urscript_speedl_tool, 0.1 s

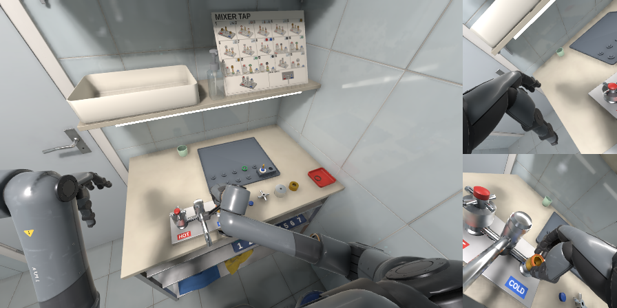R -49 602 355, -2 100 2, -41 -3 91, 25, tips 16 23 124, 25 64 125, 6 64 125, -14 43 56. L -367 410 250, 0 100 0, 26 0 -96, 96, tips 17 13 122, 29 -106 123, 6 -107 125, -18 -107 121. Base. Camera 682, 0 68 73, 100 0 0

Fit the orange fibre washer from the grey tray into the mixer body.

speedl(in_tool([0.006, 0.000, 0.006, 0.00, 0.00, 0.00]), a=5) # right
rq_move(228) # right
set_thumb([0.000, 0.000, 0.000]) # right
set_index([0.000, 0.000, 0.000]) # right
set_middle([0.000, 0.000, 0.000]) # right
set_ring([0.000, 0.000, 0.000]) # right
speedl(in_tool([0.000, 0.000, 0.000, 0.00, 0.00, 0.00]), a=5) # left
rq_move(0) # left
set_thumb([0.000, 0.000, 0.000]) # left
set_index([0.000, 0.000, 0.000]) # left
set_middle([0.000, 0.000, 0.000]) # left
set_ring([0.000, 0.000, 0.000]) # left
set_base([0.000, 0.000, 0.00])
